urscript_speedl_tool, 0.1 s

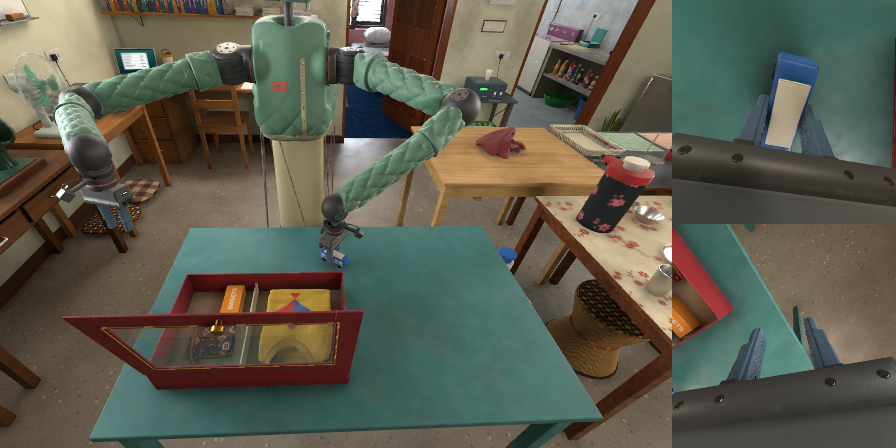R -580 570 676, 1 100 -10, -97 3 25, 45. L 14 784 786, 0 100 0, -53 0 -85, 34. Base. Camera 813, 2 63 78, 100 -3 0

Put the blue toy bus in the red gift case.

speedl(in_tool([0.000, 0.000, 0.000, 0.00, 0.00, 0.00]), a=5) # right
rq_move(151) # right
speedl(in_tool([-0.004, 0.007, -0.071, 0.00, 0.00, 0.00]), a=5) # left
rq_move(185) # left
set_base([0.000, 0.000, 0.00])
